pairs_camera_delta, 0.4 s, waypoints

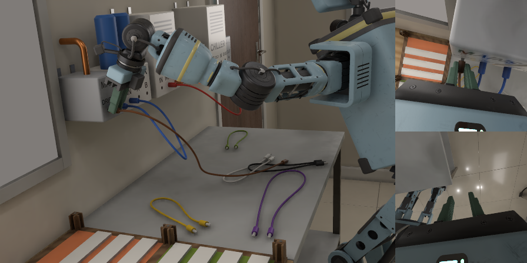R 614 -237 2033, 7 96 27, 34 -28 90, 35. L -215 -64 1235, -35 83 43, 40 -29 87, 15. Base. Camera 613, -7 -96 -28

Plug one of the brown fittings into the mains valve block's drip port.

R: position x=-1 y=+0 z=+0 | L: position x=-14 y=+0 z=+8 rotation rx=-0.1 ry=-0.1 rz=+0.5 grip=-15 | base forward=+0 left=+0 turn_left=+0.0
